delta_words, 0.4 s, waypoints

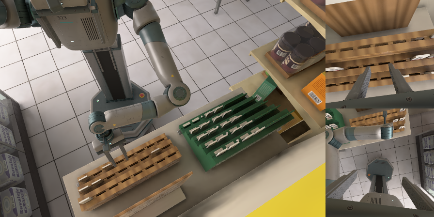R -253 507 477, 0 100 0, -99 0 -14, 128. L -186 989 200, 21 90 -38, -88 0 -48, 51. Base. Camera 1150, 1 90 43, 100 -1 0

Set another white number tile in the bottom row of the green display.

R left 2 tipaway 0 L left 113 down 6 near 85 tipaway 0 B500500500
